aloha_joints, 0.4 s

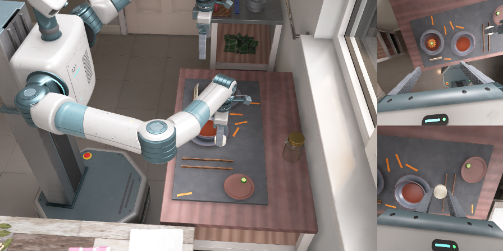R joints 96 20 -100 88 -85 82 -113, 646 -63 125, 0 0 -100, 0 -100 0, 44. L joints 115 45 -94 107 111 -97 63, 548 235 323, 0 0 -100, 0 -100 0, 128. Torso joints 594. Base. Camera 677 -1031 1255, -10 66 -74, 99 14 -1
[2.010, 0.781, -1.648, 1.876, 1.937, -1.698, 1.107, 1.00, 1.670, 0.356, -1.743, 1.544, -1.481, 1.438, -1.965, 0.34, 0.594, 0.000, 0.000, 0.000]

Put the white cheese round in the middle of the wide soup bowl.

[2.010, 0.781, -1.648, 1.876, 1.937, -1.698, 1.107, 1.00, 1.629, 0.177, -1.742, 1.562, -1.514, 1.410, -1.766, 0.33, 0.594, 0.000, 0.000, 0.000]
